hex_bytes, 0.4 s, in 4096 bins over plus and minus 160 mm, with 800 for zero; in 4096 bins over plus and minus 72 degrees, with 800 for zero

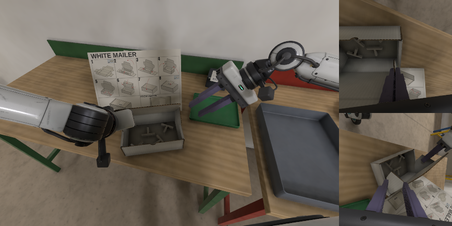R 95 349 335, -67 74 7, -70 -66 27, 38. L -173 413 314, -9 80 59, -96 8 -25, 2. Base. Head -8 48. Camera 555, 0 74 67, 100 0 0

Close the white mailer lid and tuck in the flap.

80F86F73868D99896BAA7800800800800800800FFF800800800800800
